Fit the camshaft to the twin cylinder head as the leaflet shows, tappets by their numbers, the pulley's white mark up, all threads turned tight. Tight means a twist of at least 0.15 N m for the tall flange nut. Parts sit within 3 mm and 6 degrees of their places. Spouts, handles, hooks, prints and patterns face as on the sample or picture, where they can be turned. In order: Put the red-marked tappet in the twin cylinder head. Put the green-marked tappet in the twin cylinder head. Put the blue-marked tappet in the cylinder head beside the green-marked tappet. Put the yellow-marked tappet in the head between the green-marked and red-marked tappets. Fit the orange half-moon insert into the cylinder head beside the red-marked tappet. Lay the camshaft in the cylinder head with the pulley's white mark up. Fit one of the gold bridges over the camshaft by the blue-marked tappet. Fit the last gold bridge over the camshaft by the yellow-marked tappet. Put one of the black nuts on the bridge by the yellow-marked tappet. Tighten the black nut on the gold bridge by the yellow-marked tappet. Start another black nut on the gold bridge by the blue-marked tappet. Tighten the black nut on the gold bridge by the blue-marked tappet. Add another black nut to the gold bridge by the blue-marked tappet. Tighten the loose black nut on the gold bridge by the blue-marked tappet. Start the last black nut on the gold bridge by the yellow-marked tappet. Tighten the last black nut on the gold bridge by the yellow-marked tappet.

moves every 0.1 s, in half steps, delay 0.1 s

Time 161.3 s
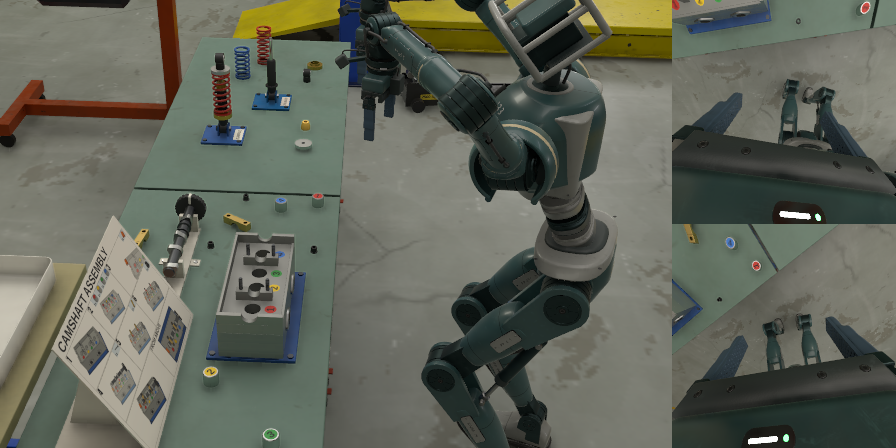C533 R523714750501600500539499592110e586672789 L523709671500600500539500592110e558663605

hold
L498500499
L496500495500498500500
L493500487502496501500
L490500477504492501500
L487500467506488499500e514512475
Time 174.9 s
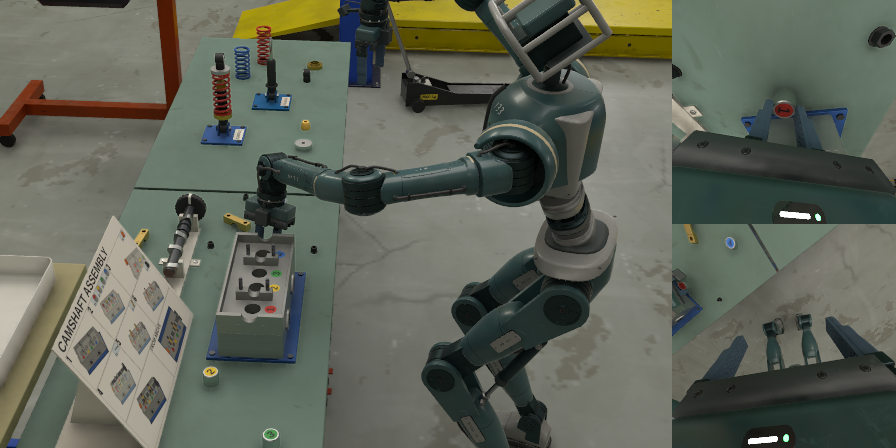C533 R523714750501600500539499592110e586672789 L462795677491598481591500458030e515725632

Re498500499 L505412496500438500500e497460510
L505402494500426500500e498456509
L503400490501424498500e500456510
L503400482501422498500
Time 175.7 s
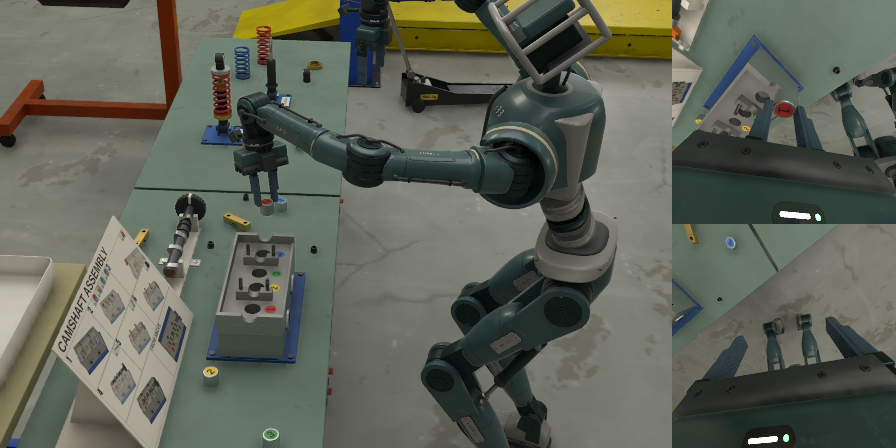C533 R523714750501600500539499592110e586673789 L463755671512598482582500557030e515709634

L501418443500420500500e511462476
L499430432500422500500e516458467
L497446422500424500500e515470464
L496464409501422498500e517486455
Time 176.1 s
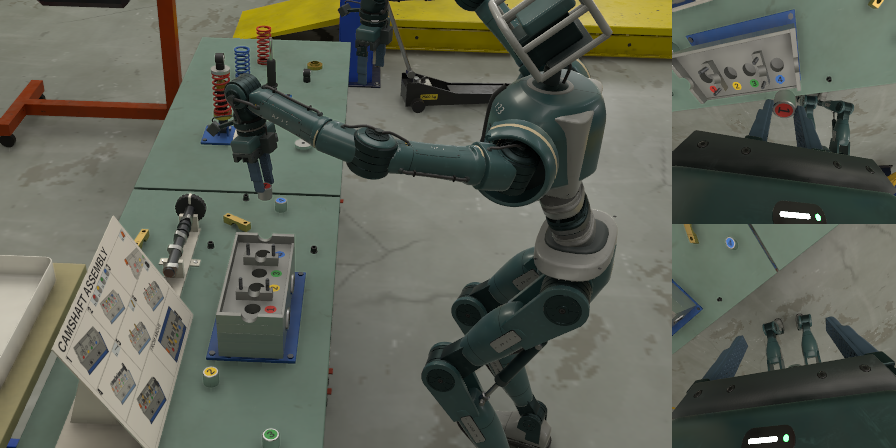C533 R523714751501600500539499592110e586672789 L463739658519598492537501593030e518701629

L496482406501422498500
L496500404500422500500
L493514404500422500500
L493530407498422499500
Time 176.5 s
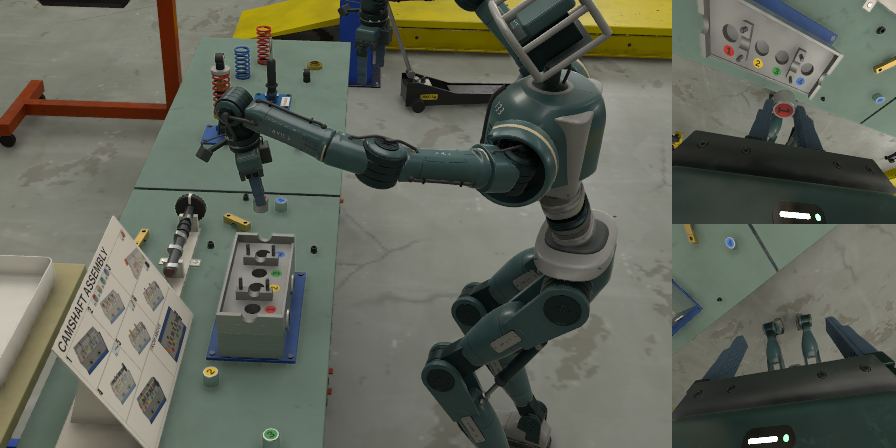C533 R523714750501600500539499592110e586672789 L462736638520598504479500598030e521700618

L492544411498422499500
L493556417500422500500
L492564421500422500500e526526449
L492570431500422500500
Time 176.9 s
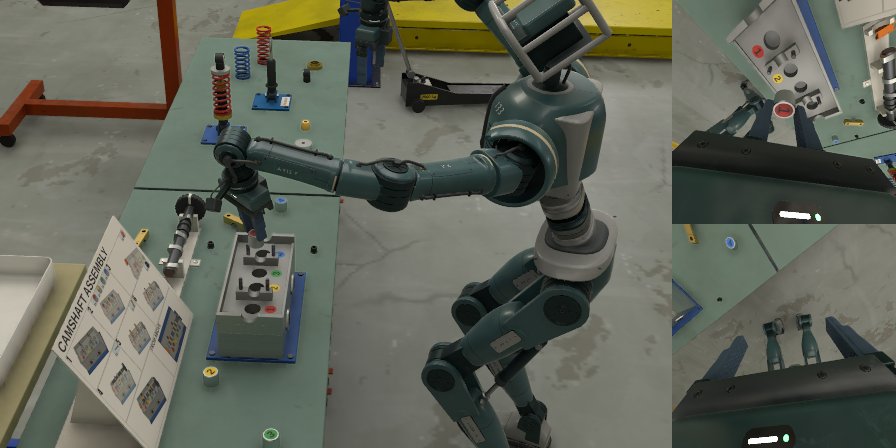C533 R523714750501600500539499592110e586672789 L461746619515598515429500571030e526706607

L493578440500420500500
L494586455500424500500
L494584468500432500500
L497566485499454502500
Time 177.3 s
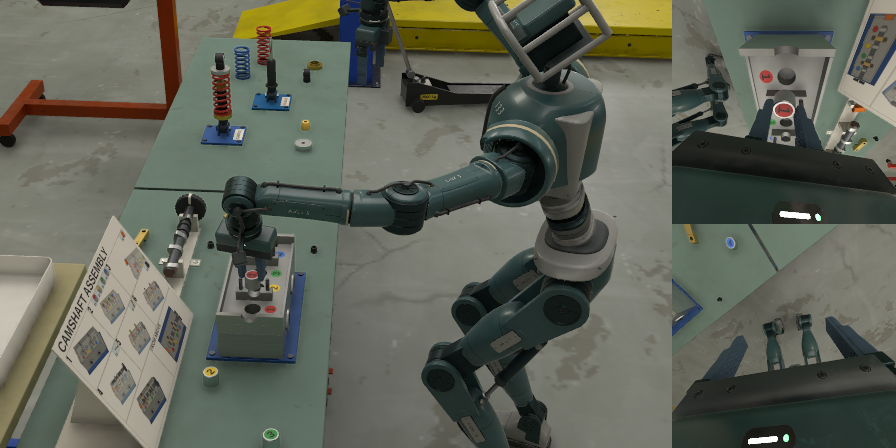C533 R523714750501600500539499592110e586672789 L459763607505598520402500521030e532712598

L499544494499476502500
L500524500
L500512500
hold
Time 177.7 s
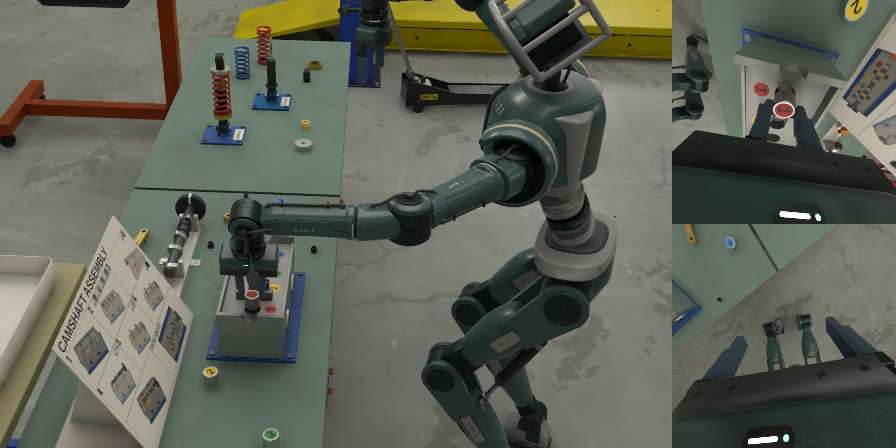C533 R523714750501600500539499592110e586672789 L459772606501598520400500505030e534716594

hold
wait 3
L500502500501500498500
L501504498
L501508498
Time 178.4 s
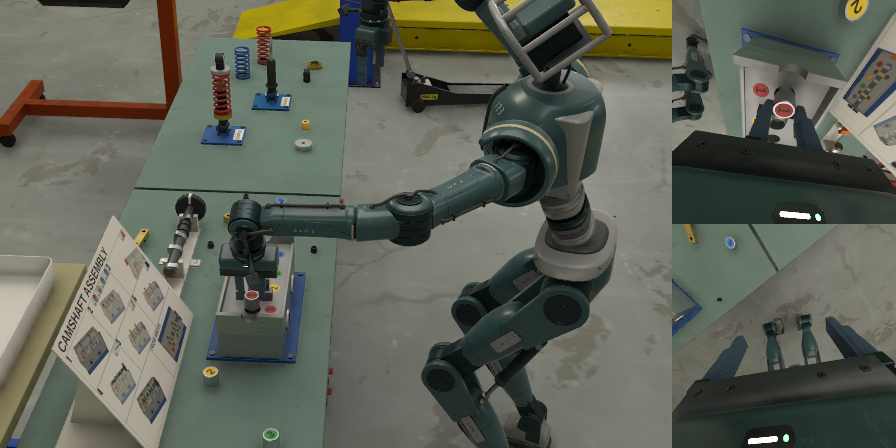C533 R523714750501600500539499592110e586672789 L459772606501598520400500505030e534717595

L500510500
L500510500
L500508500
L500508500
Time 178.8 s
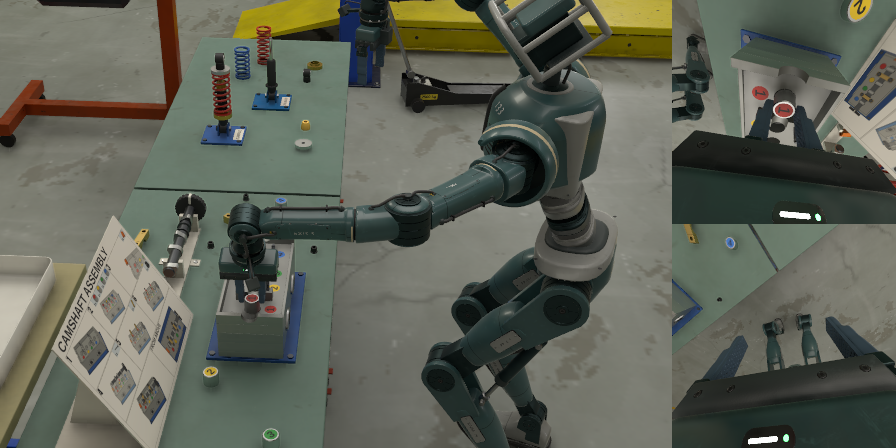C533 R523714750501600500539499592110e586672789 L459774606502598521400500505030e534717595

L500510500
L500510500
L500510500
L500510500
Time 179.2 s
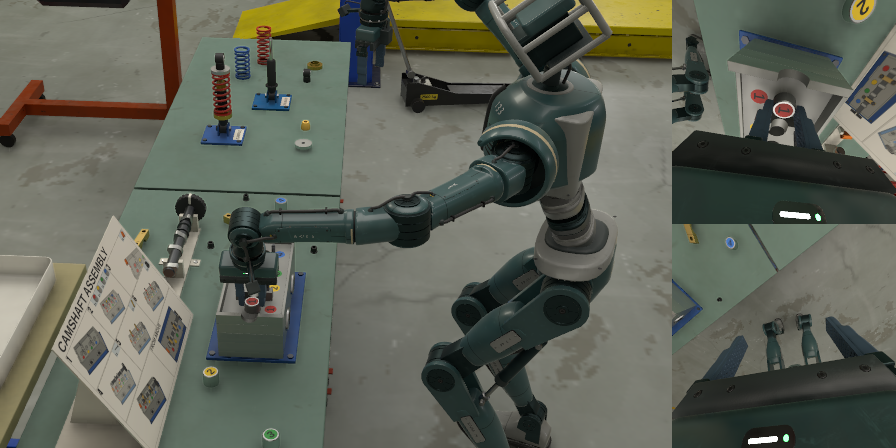C533 R523714750501600500539499592110e586672789 L459776606502598521400501505030e534718595

L500510500
L500508500
L500508500
L500506500
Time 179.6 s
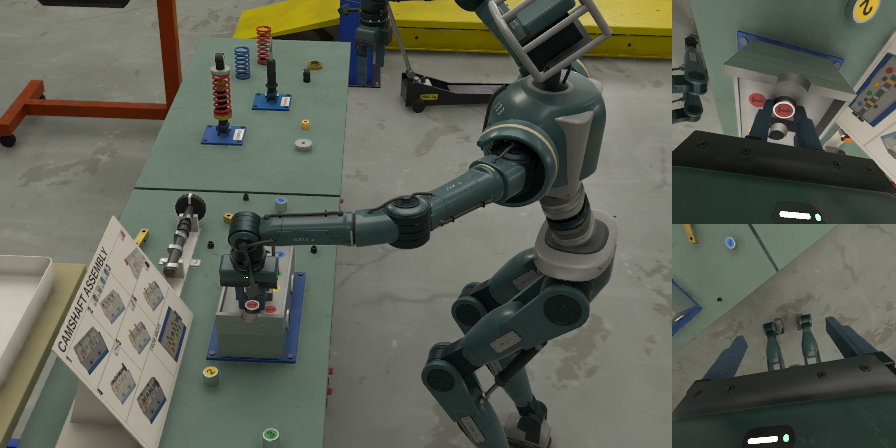C533 R523714750501600500539499592110e586672789 L459779606502598521400500505030e534719595

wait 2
L500500500
hold
L500500500500500500510
L500500500500500500509
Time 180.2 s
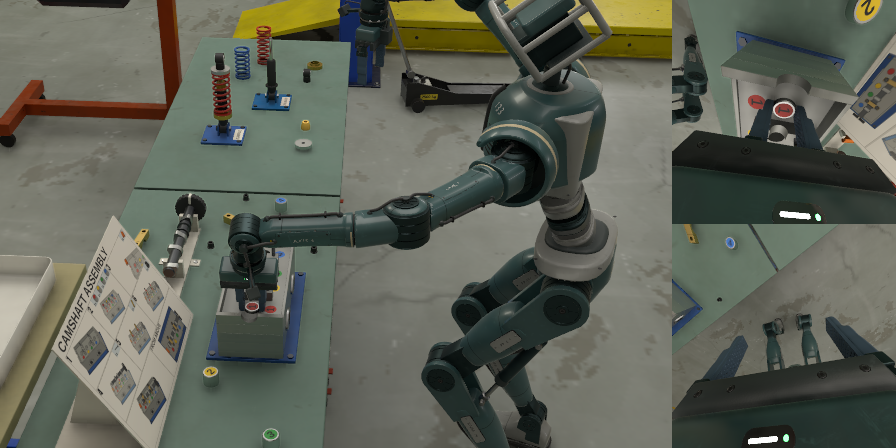C533 R523714750501600500539499592110e586672789 L459780606502598521400500505030e534719595

hold
hold
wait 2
L500486500498500499500
L504470498496500499500
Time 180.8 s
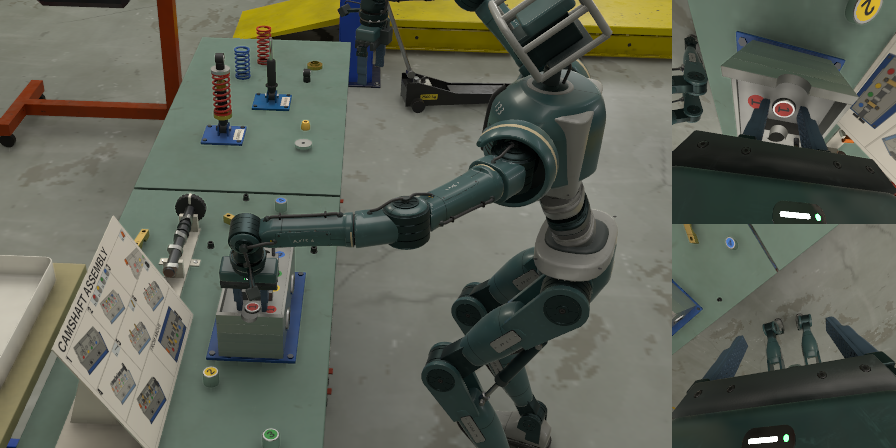C533 R523714750501600500539499592110e586672789 L459780606502598521400500505039e534719595

L513444493489500501500
L524426485480500503500
L533424480476500502500
L536436480477500500500
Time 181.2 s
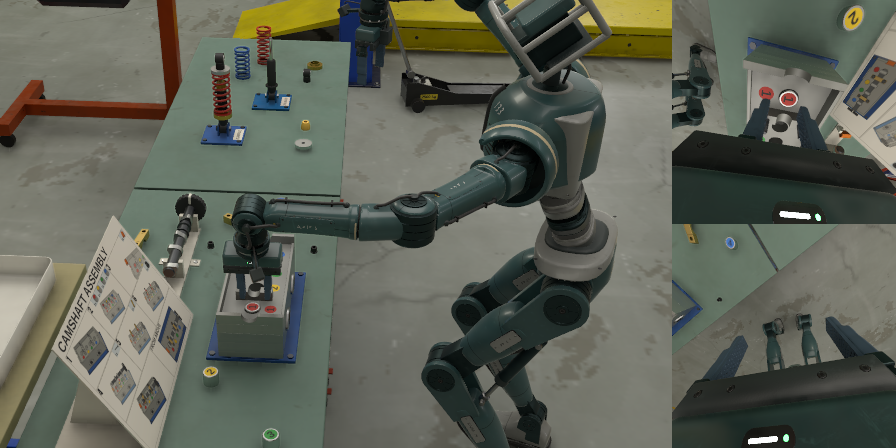C533 R523714750501600500539499592110e586672789 L462768604501599512400500505039e537716592

L529454485484500501500
L520474490491500498500
L511490496496500499500
hold
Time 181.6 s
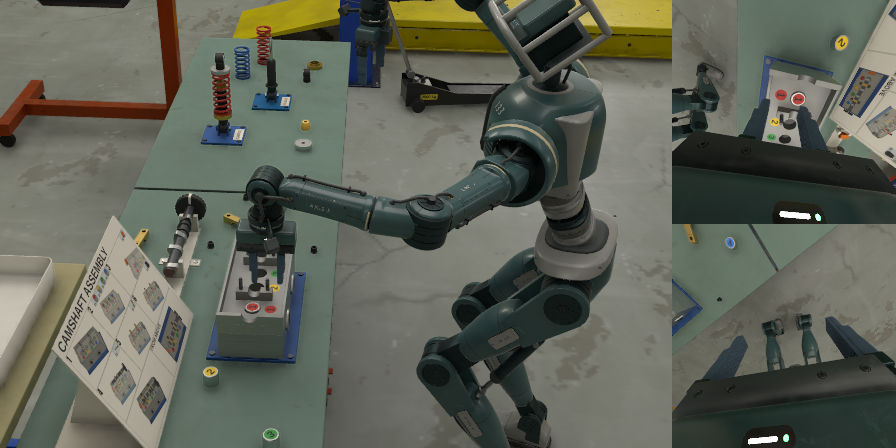C533 R523714750501600500539499592110e586672789 L468758601500600500400500505039e542714588

hold
hold
L500500500 B502501502
B510505508
B521510516
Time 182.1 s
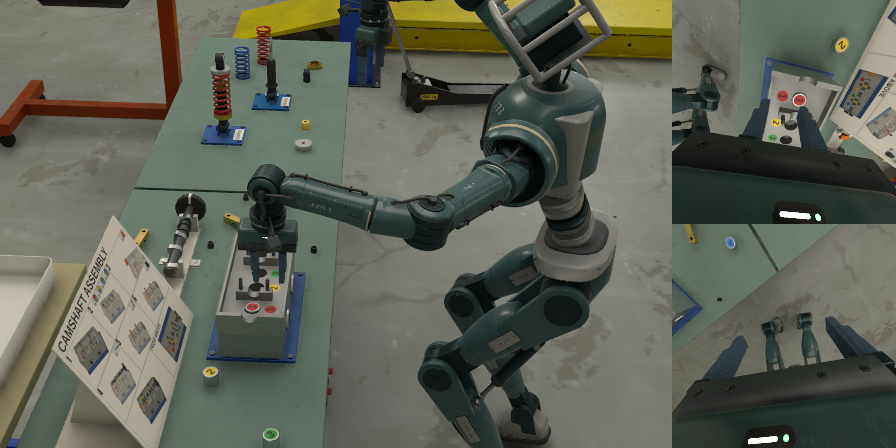C533 R523714750501600500539499592110e585672789 L468757600500600499400500505039e542714587

B532515524
B541520531
B549524537
B555527542
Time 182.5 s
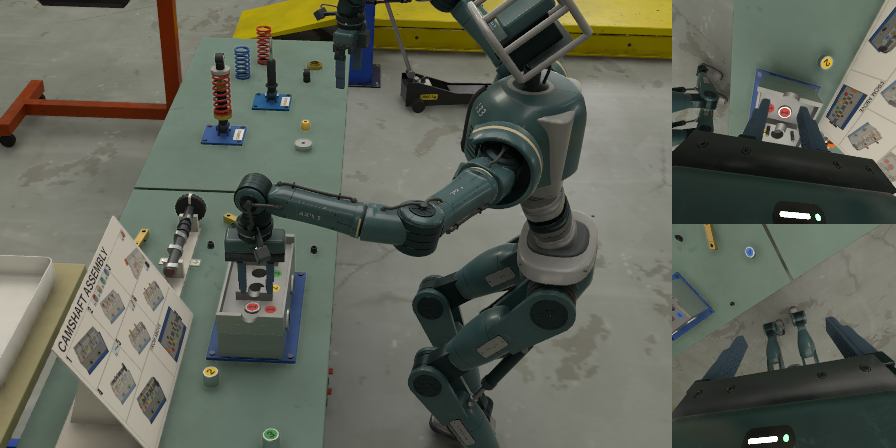C533 R506714743500600500532499595110e566672786 L461757590500600499400500499039e536714581

B558529546
B559529546
B558529545
B554527543
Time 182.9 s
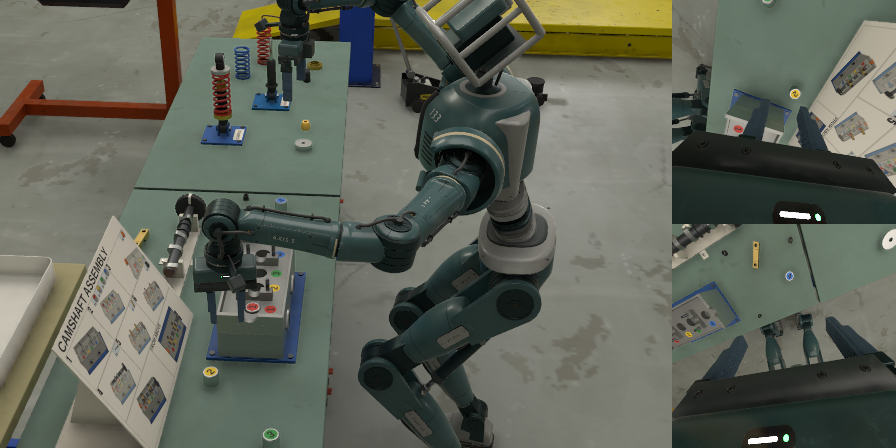C533 R473714724501600501520499598110e527672775 L449758567500600499401500485039e524714568

B550525540
B543521534
B535517527
B526512520
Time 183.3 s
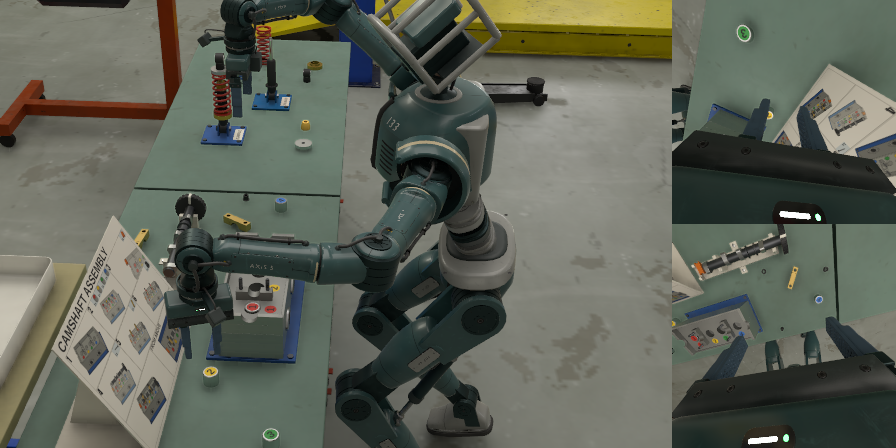C533 R446714704501600501508499600110e494672761 L441758545500600499404500474039e516714555

B515507511
hold
hold
hold
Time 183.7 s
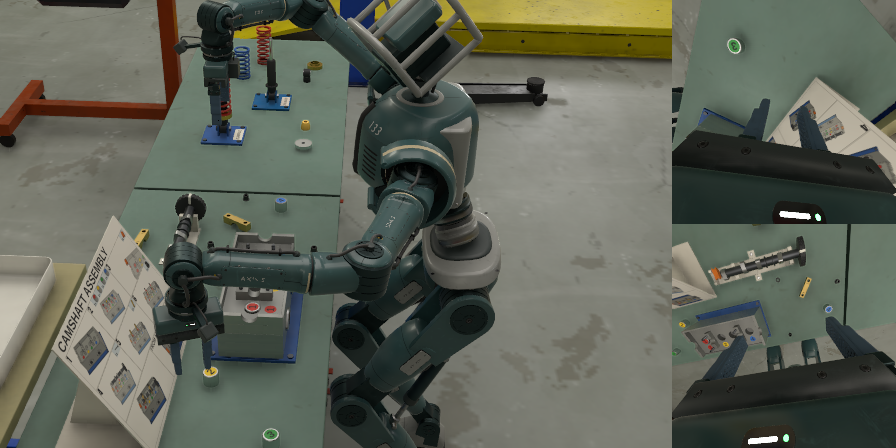C533 R438714696501600501504499600110e483672755 L439758537500600499405500470039e513714551

hold
hold
hold
L513506500500512500500
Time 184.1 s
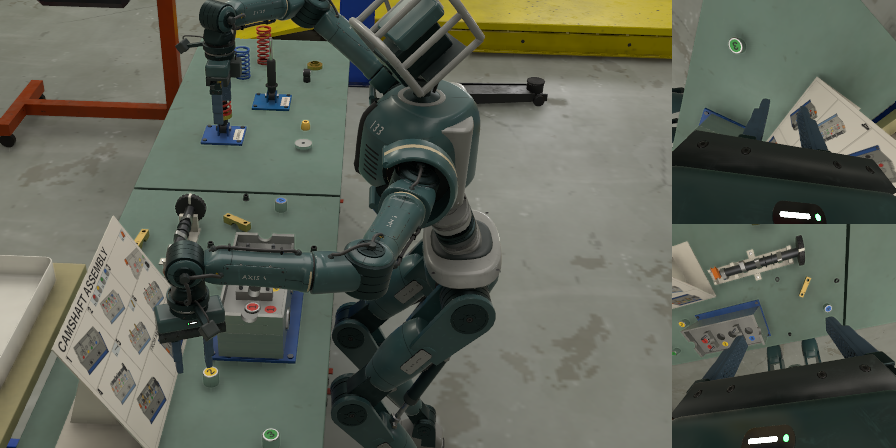C533 R439714697501600501504499600110e484672755 L439758538500600499405500470039e513714551

L528514499500526500507
L547526498500546500500
L562538497500562500500
L570546498500570500500
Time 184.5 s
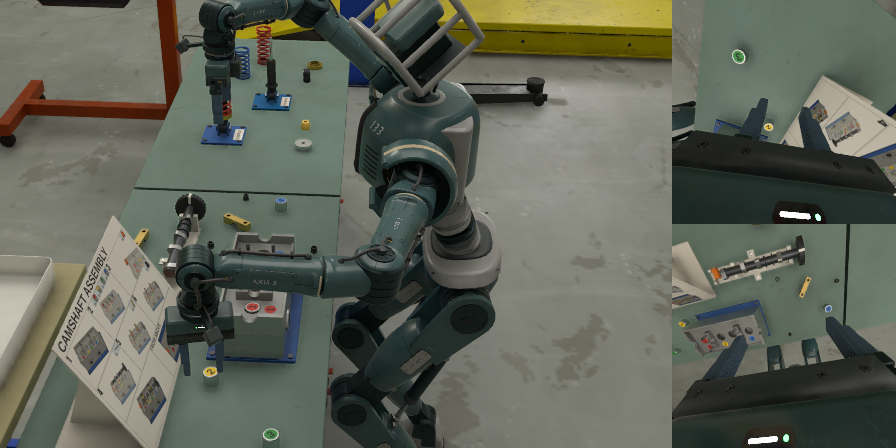C533 R439714697501600501504499600110e484672755 L445761537500600499401500488046e519715549

L567548498500570500500
L564554499501572498500
L561558499501570498500
L558562499502570501500
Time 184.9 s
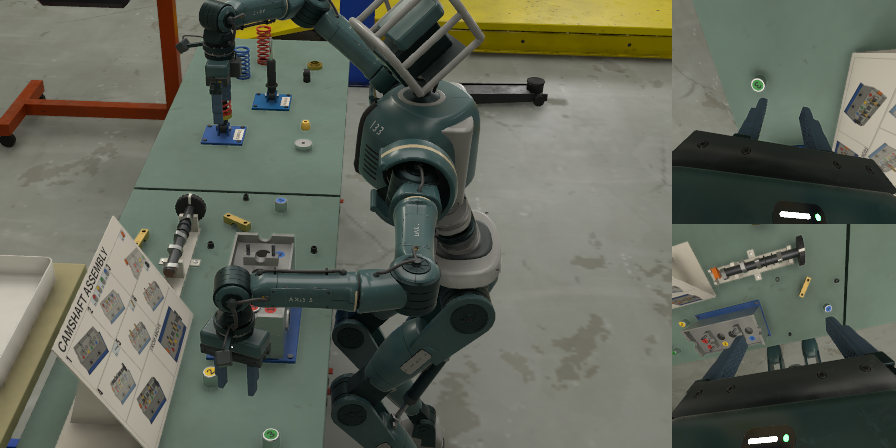C533 R439714697501600501504499600110e484672755 L459771537500600499408501540046e534719546

L554564499502572501500e552510504
L541566499500570500500e536508502
L528564499500560500500e519506502
L517552501500538500500
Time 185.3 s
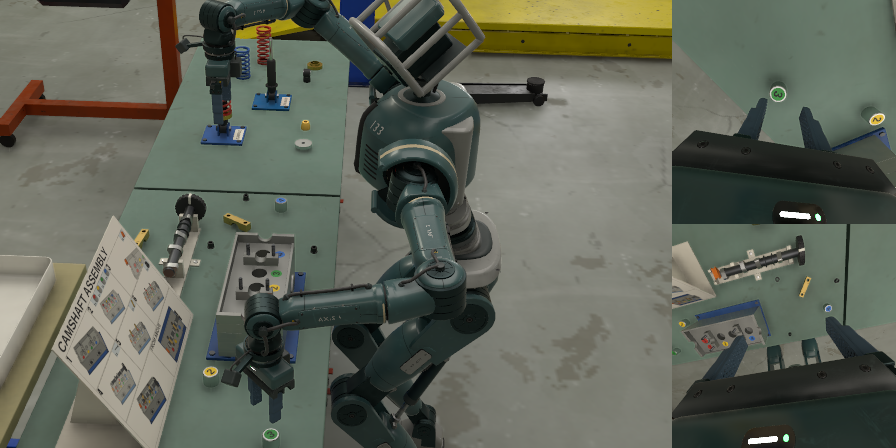C533 R439714697501600501504499600110e484672755 L471785536500600500440500580046e545721547

L506532499500514500500
L500518500
L499510502
hold
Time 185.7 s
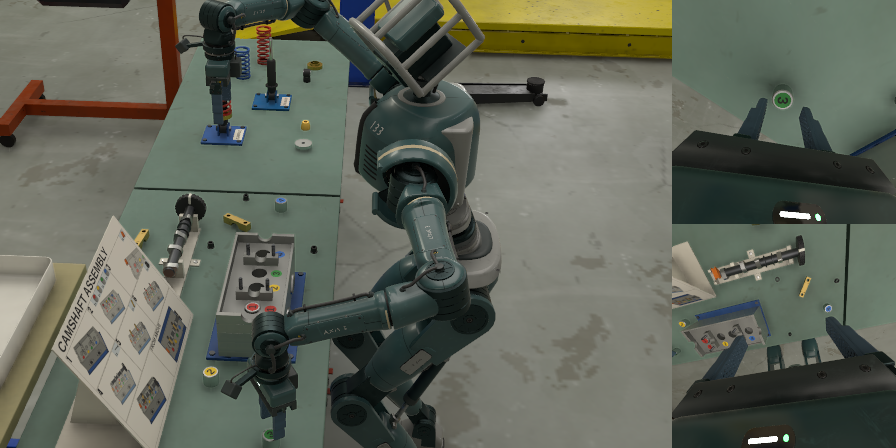C533 R439714697501600501504499600110e484672755 L473793536500600500455500589046e546721547

L500500500
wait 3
L496508495
L496516489
L496520492
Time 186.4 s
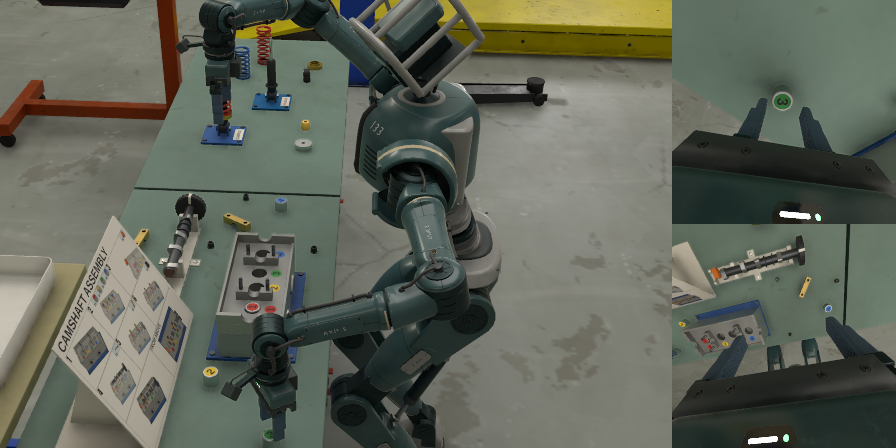C533 R439714697500600501504499600110e484672755 L472794536500600500455500589046e545721547

L498520496
L500514500
hold
hold
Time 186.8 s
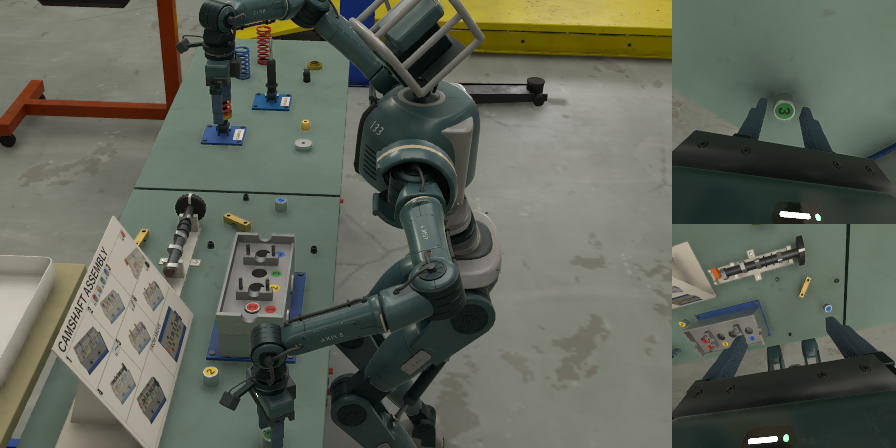C533 R439714697501600501504499600110e484672755 L472798535500600500455500589046e543721547

L500498500498500499480
hold
L500500500500500500500
hold
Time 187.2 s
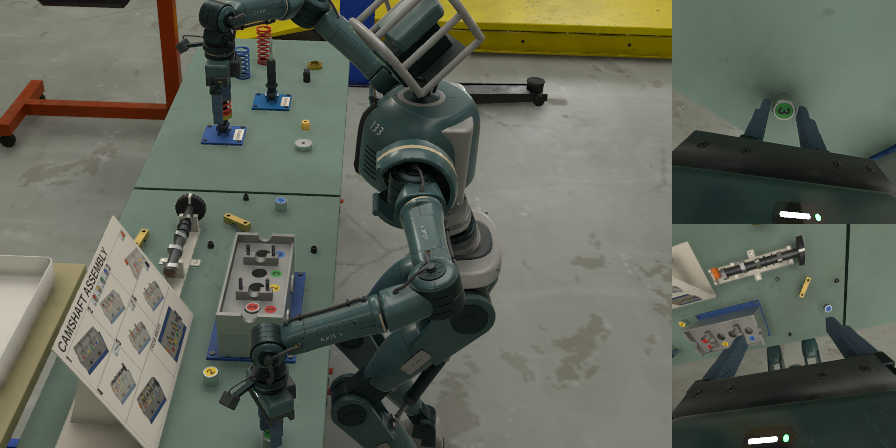C533 R439714697501600501504499600110e484672755 L472798535501600499455501589033e543721547

hold
hold
L500484500500498500494
L499462504500496500500
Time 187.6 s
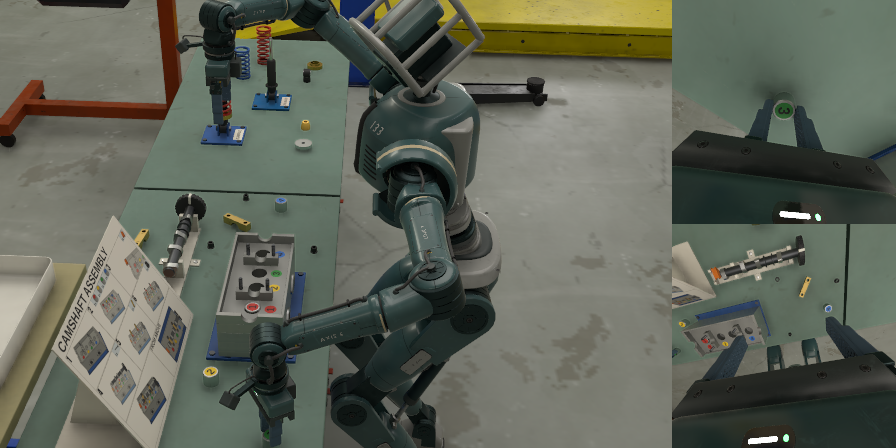C533 R439714697501600501504499600110e484672755 L472798535501600499455501589031e543721547

L497434520500490500500
L494416541500482500500
L493412562500478500500
L492422580501478498500
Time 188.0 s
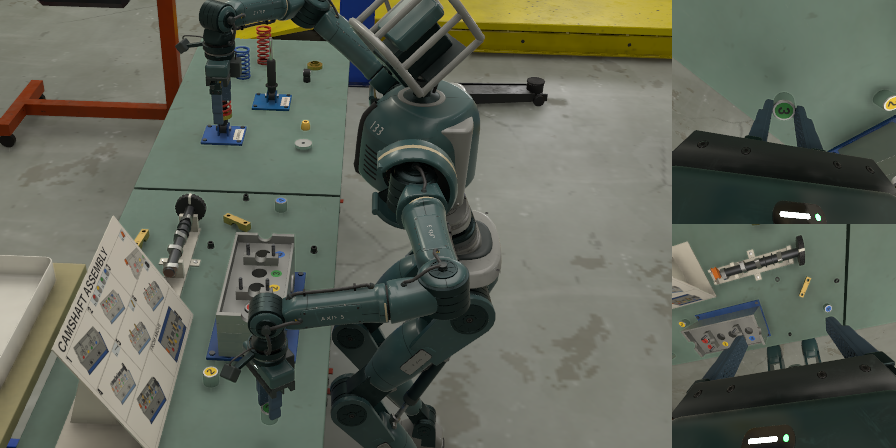C533 R439714697501600501504499600110e484672755 L471783541500600499446501584030e546720547

L491434591501478498500
L489440597501476498500
L489448600501476498500
L488454601502478501500
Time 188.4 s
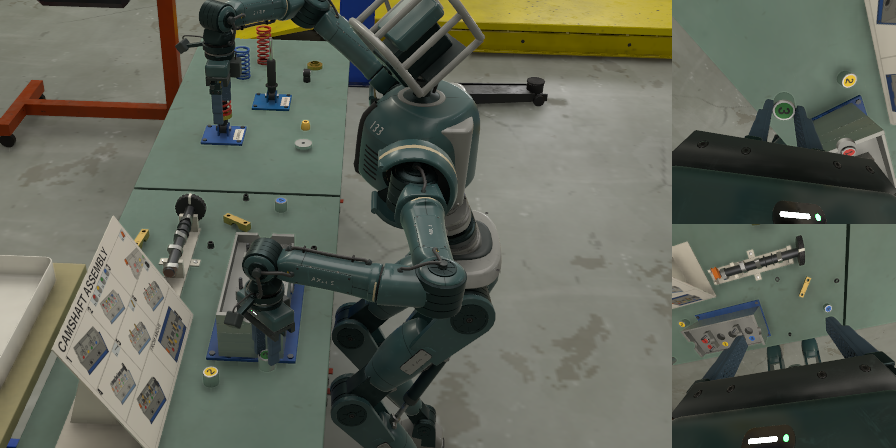C533 R439714697501600501504499600110e484672755 L469769561501600499432501573030e544720547

L488460604502478501500
L489462607501476498500
L487468609501476498500
L487474609500476500500e427484513
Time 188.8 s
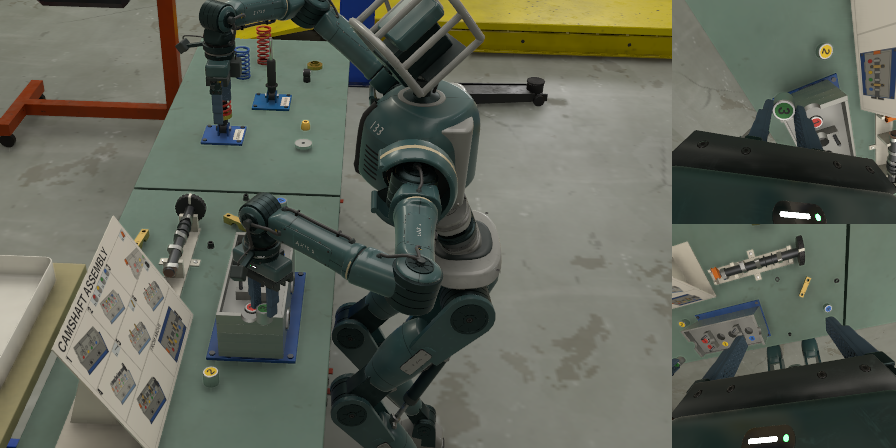C533 R439714697500600501504499600110e484672755 L467760583501600499421501561030e533718547

L489478610500476500500e419478516
L488484611502476501500e413474524
L489492610502476501500e412470533
L488498611500476500500e407472540
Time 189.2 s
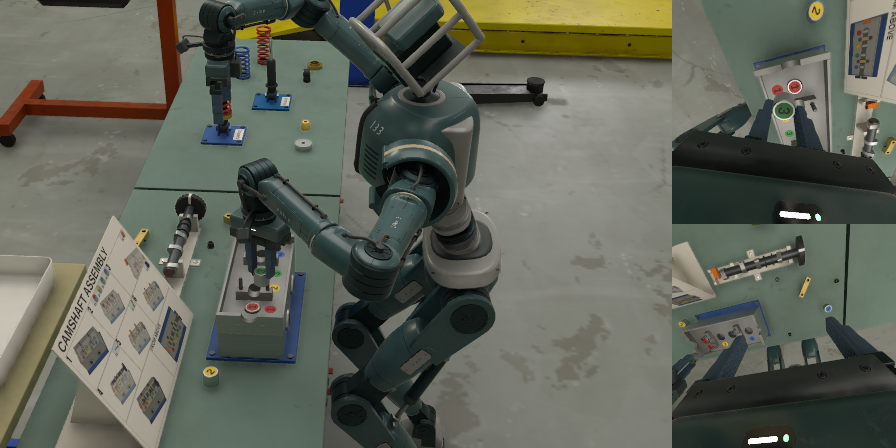C533 R439714697501600501504499600110e484672755 L464756607500600499411500546030e515714550

L489512610501476498500
L489528607503476500500
L490550586502476501500
L492564560500480500500
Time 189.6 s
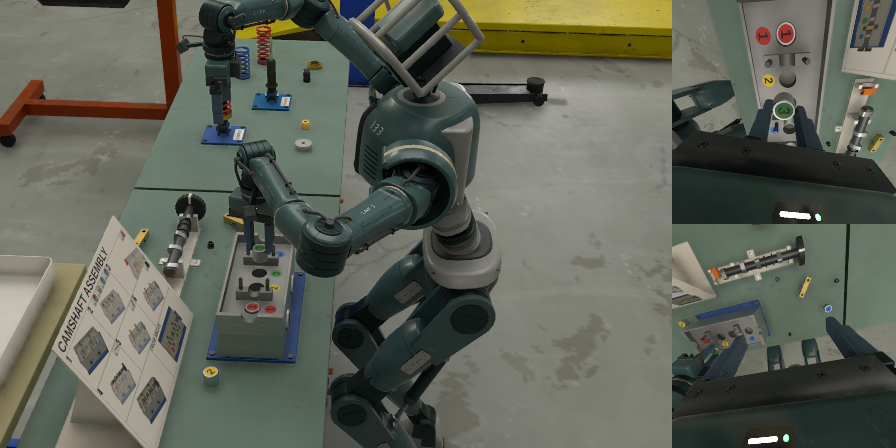C533 R438714697501600501504499600110e484672755 L462760630500600500405500531030e495709560

L494560531500486500500
L498546509
L500528500502498501500
L501514498
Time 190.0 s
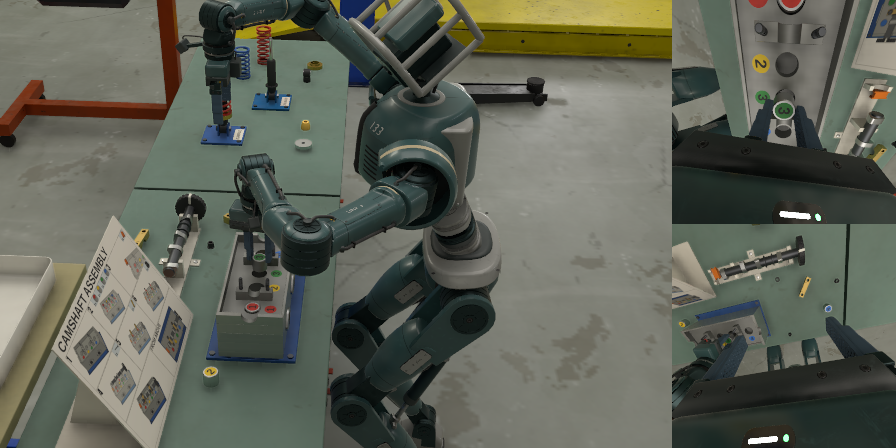C533 R439714697500600501504499600110e484672755 L461771636500600500403500523030e488713566

hold
hold
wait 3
L497500500
L496502502
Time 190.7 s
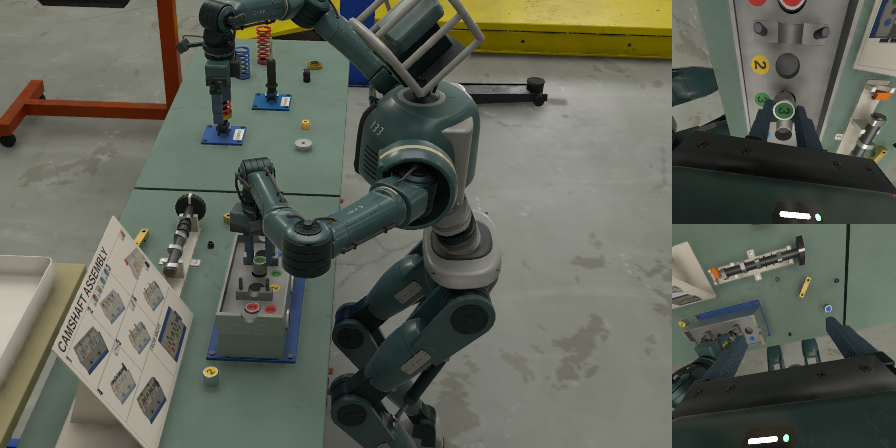C533 R439714697501600501504499600110e484672755 L461772636500600500403500523030e488714565

L496506502
L499510502
L500512500
L500510500
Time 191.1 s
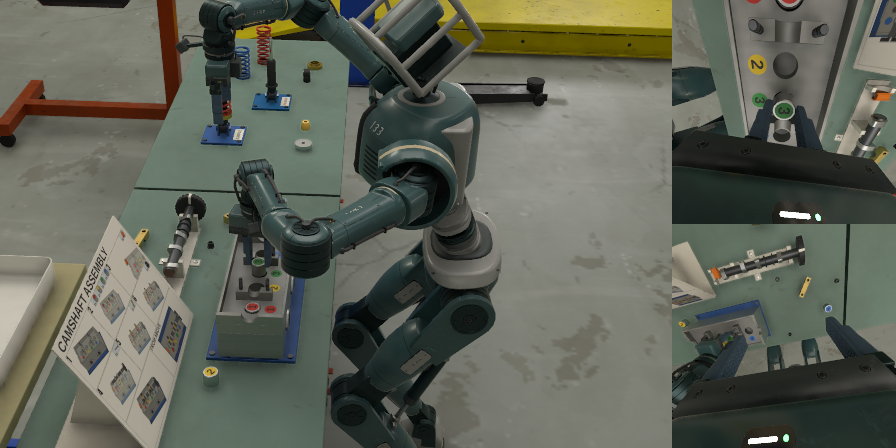C533 R439714697501600501504499600110e484672755 L461774636500600500403500523030e487714566

L500510500
L500510500
L500510500499500502500
L500510500
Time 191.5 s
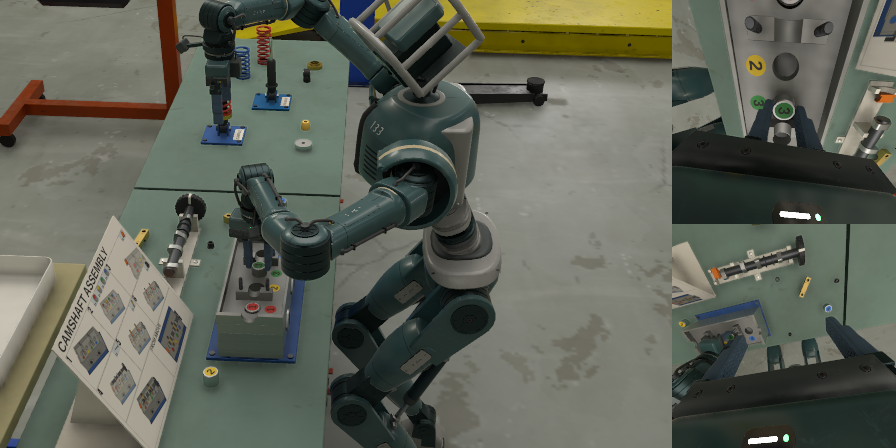C533 R439714697501600501504499600110e484672755 L460776636500600500403500523030e487715566

L500512500
L500512500
L500510500
L500508500
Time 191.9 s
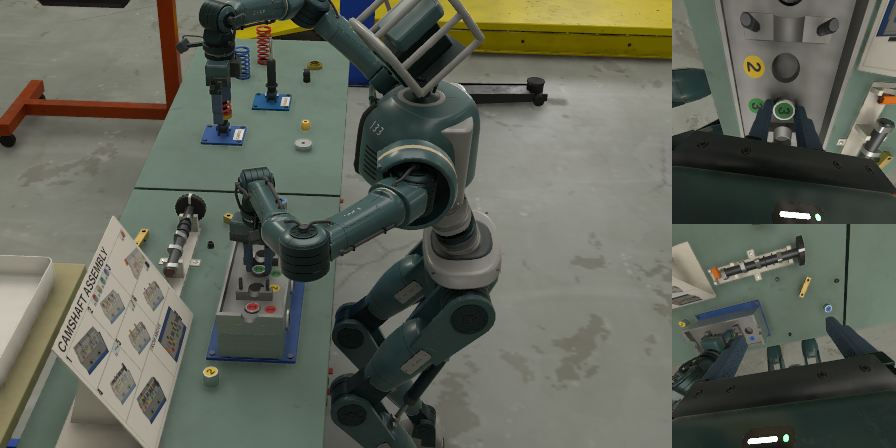C533 R439714697501600501504499600110e484672755 L461779636499600500403499523030e487716566

L500506500
hold
hold
hold
L498500499500500500510
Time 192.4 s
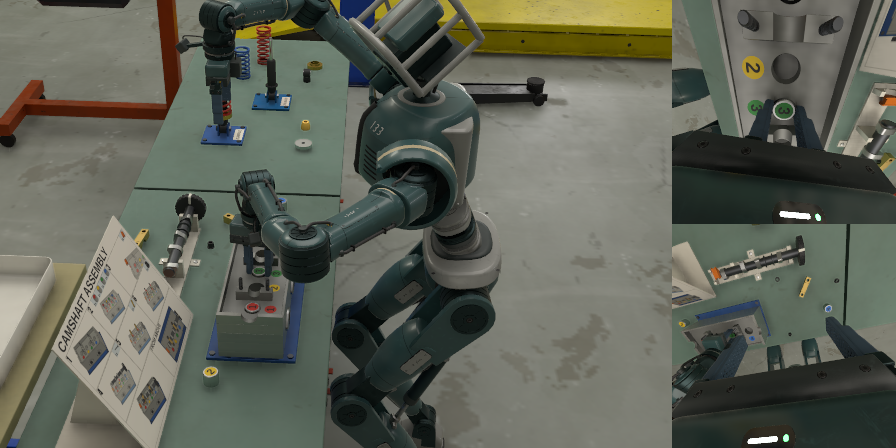C533 R439714697501600501504499600110e484672755 L461780636499600500403499523030e487717566

L498500499500500500508
L500500500
hold
hold
hold
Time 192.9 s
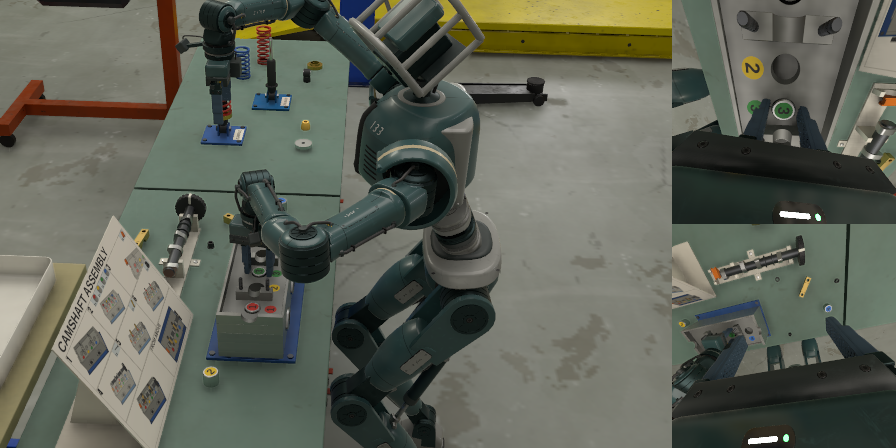C533 R439714697501600501504499600110e484672755 L460780636499600500403499523038e487717566

R507492510500508500500 L500484500e501486498
R517482523500518500460 L498464496
R535472547500532500460 L493442477
R547470566500544500460 L487430455
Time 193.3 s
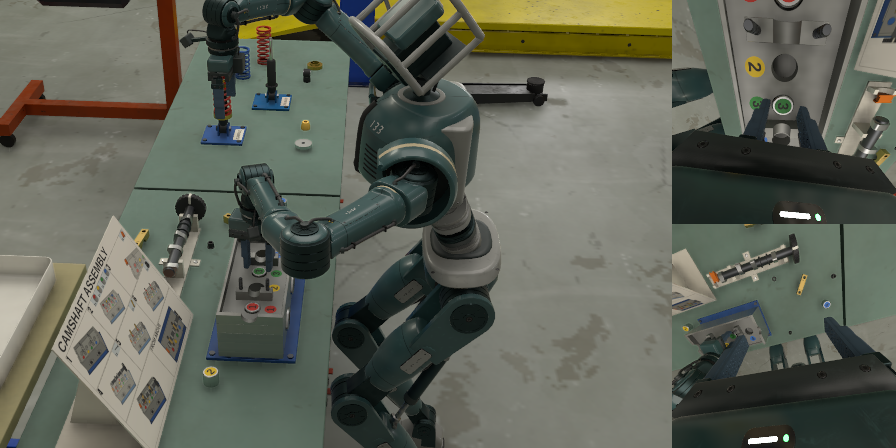C533 R441711700500600501513499599102e485670758 L460775636499600500403499523038e487715566

R556480578500552500460 L478430433
R560502583500556500460e562494580 L472444418
R556530581500556500467e562504580 L468456407
R551550572498554499500e554514574 L467464404500500497500
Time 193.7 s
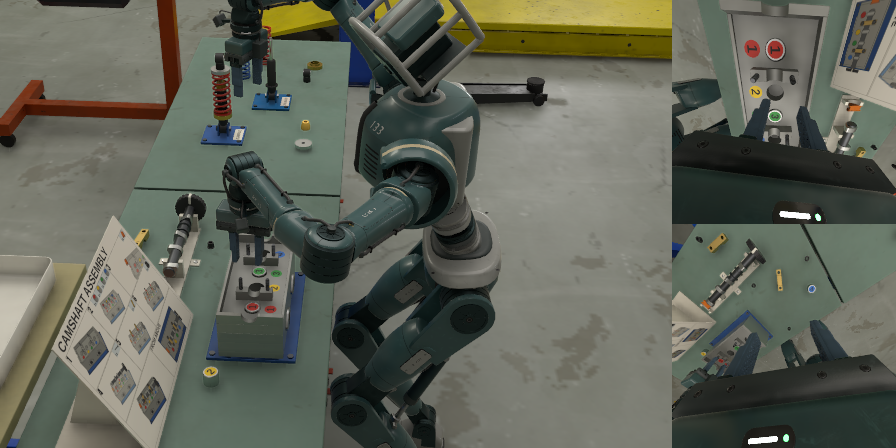C533 R453709717500600500550500587066e496668774 L455761620499600500403499522038e497711559

R543570563500556497500 L464472399
R535582550501556498500 L465482400500500500500
R530592540501556498500 L463490396
R524596534500556500500e521528539 L465498398
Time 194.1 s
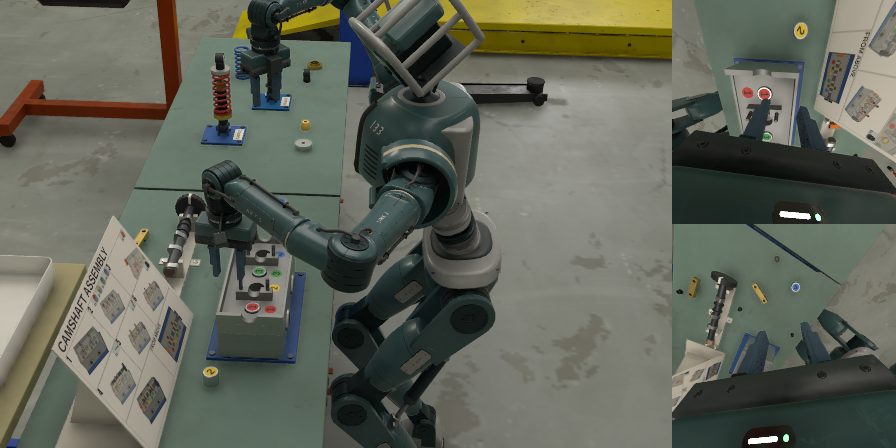C533 R462725730500600500580499559046e506672788 L448756599501600500403500522038e506712554

R518600529500556500500e514524528 L466506406
R515602524500556500500e502536527 L470514417
R512604517500556500500e489550527 L479516441
R511604516500556500500e482560527 L488514466
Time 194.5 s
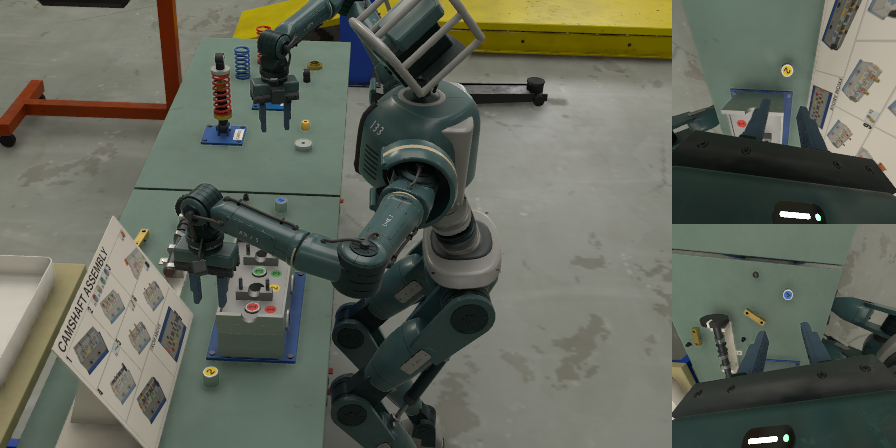C533 R466747736501600500598499522046e509679795 L441757579501600500403501522038e510714552

R509606514500556500500e479564521 L494508485
R507606510500556500500e478560516
R505604506500554500500e476560509
R504602505500554500500e475562506 L500500500
